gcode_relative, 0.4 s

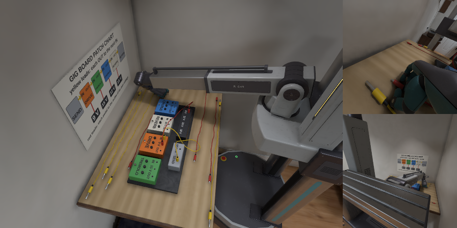R 719 -181 5, 9 -30 -95, -96 -29 0, 7, tips 18 29 104, 19 66 104, 6 36 87, -8 31 78, -18 32 70. Base. Camera 290 777 902, 24 -65 -72, -94 -33 -1

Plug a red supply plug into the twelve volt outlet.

G91 G1 X0.5 Y0.0 Z-0.5 A0.0 B0.0 C0.0 S0.0
M100 (thumb) 0.4 10.4 -4.4
M100 (index) 1.2 -9.1 -4.0
M100 (middle) 0.1 -3.0 -6.5
M100 (ring) 0.0 -1.4 -5.2
M100 (little) 2.4 -1.1 -6.4
